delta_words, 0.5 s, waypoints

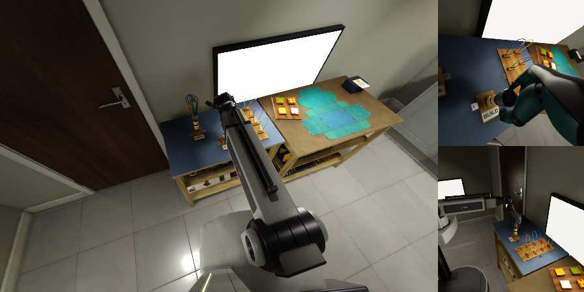R 44 715 620, -10 98 -17, 53 20 83, 26, tips 15 16 122, 16 79 123, 6 36 85, -9 31 77, -18 32 69. Base. Camera 892, 0 84 55, 100 0 0

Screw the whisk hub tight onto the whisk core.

R left 2 away 2 tipaway 1 ccw 62 tipleft 1t500500500i500500500m500501501r500500501l500501502 B500500500
